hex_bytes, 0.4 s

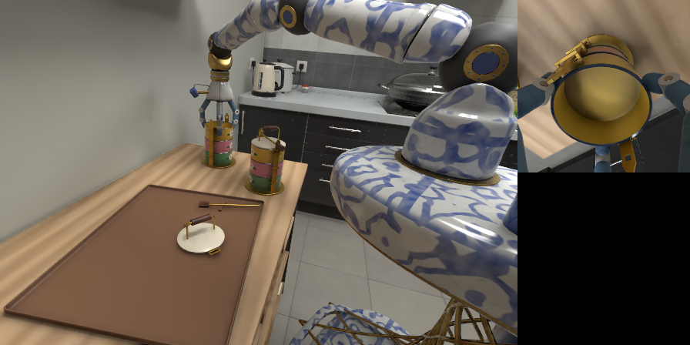R -116 247 891, 0 100 0, -15 0 99, 89, tips 0 -55 147, 45 25 146, -45 24 146. Camera 375, 3 42 91, 100 -8 0

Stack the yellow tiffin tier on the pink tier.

7F58017F58008008005BC80065D849A4492D8CF5C892B8CE
